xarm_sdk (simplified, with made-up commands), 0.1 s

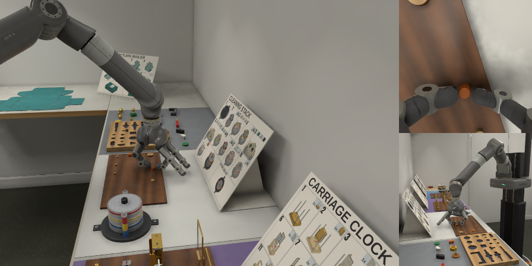R 658 92 20, 0 0 -100, 69 -73 0, 17, tips 0 -21 158, 30 124 157, 0 19 160, -30 125 157. Base. Camera 188 -901 613, 52 76 -38, 83 -56 2
arm.set_servo_cartesian([658.2, 92.4, 19.5, -180.0, 0.1, 43.4])
arm.set_gripper_position(93)
arm.move_thumb(0.0, -21.4, 157.8)
arm.move_index(30.3, 124.4, 157.3)
arm.move_middle(0.0, 18.6, 160.2)
arm.move_ring(-30.3, 124.7, 156.9)
base.move(0.0, 0.0, 0.0)

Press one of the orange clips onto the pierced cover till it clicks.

arm.set_servo_cartesian([658.0, 92.4, 19.5, -180.0, 0.1, 43.3])
arm.set_gripper_position(63)
arm.move_thumb(0.0, -16.4, 157.8)
arm.move_index(30.3, 124.8, 157.2)
arm.move_middle(0.0, 13.6, 160.2)
arm.move_ring(-30.3, 124.5, 157.6)
base.move(0.1, 0.0, 0.0)
